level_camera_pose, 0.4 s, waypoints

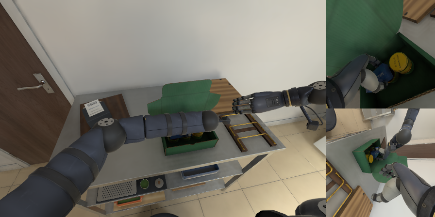R 352 416 406, -19 74 64, -96 0 -28, 68, tips 15 5 124, 21 88 125, 4 88 125, -12 89 122, -28 91 109. L 110 544 380, -17 98 -4, 19 0 -98, 44, tips 15 -17 124, 23 -76 125, 6 -76 125, -10 -43 56, -22 -42 51. Base. Head -9 46. Camera 608, 0 72 70, 100 0 0
R588604352481574564404500472068t500500500i500500500m500500500r500500500l500500500 L527636345483598496519500402044t500500500i500500500m500500500r500500500l500500500 B500500500 E500500

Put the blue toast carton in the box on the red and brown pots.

R588604351481574564404500472068m500501500r500501500l500499500 L527639345483598496519500402037t500498500i500501500m500501500 E501500
